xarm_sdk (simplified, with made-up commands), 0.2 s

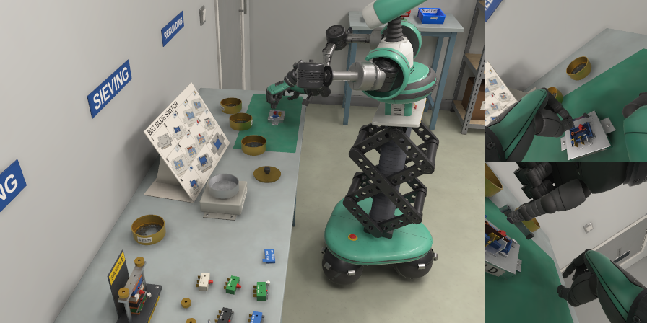R 503 -10 52, 52 -40 -76, 82 -1 57, 7, tips 15 32 124, 16 63 125, 6 44 74, -10 40 66, -21 39 59. L 517 143 65, 11 3 -99, -93 -36 -11, 0, tips 15 -40 125, 17 -50 125, 6 -45 63, -10 -43 56, -22 -42 51. Base. Camera -149 1889 953, 36 -76 -54, -91 -41 -2
right.set_servo_cartesian([502.8, -10.2, 52.1, 142.9, 18.8, 75.6])
right.set_gripper_position(61)
right.move_thumb(15.4, 31.6, 123.9)
right.move_index(15.7, 63.0, 125.4)
right.move_middle(6.3, 43.9, 74.2)
right.move_ring(-9.6, 39.7, 65.7)
right.move_little(-21.4, 38.7, 59.2)
left.set_servo_cartesian([516.9, 142.8, 65.0, -173.6, -0.5, -68.6])
left.set_gripper_position(0)
left.move_thumb(15.3, -39.7, 125.3)
left.move_index(17.0, -50.1, 125.1)
left.move_middle(6.3, -45.1, 62.7)
left.move_ring(-9.9, -42.9, 55.8)
left.move_little(-21.8, -41.9, 51.2)
base.move(0.0, 0.0, 0.0)

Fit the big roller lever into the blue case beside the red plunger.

right.set_servo_cartesian([503.0, -10.3, 52.5, 142.9, 18.7, 75.6])
right.set_gripper_position(62)
right.move_index(15.7, 62.7, 125.3)
right.move_middle(6.3, 43.8, 74.3)
right.move_ring(-9.7, 39.7, 65.7)
right.move_little(-21.2, 38.6, 59.2)
left.set_servo_cartesian([516.7, 143.2, 58.3, -173.5, -0.6, -68.7])
left.set_gripper_position(1)
left.move_thumb(17.3, -52.7, 120.7)
left.move_index(17.9, -44.5, 122.9)
left.move_middle(6.3, -45.1, 63.0)
left.move_ring(-10.0, -43.1, 55.6)
left.move_little(-21.4, -42.0, 51.3)
base.move(0.1, -0.1, 0.0)
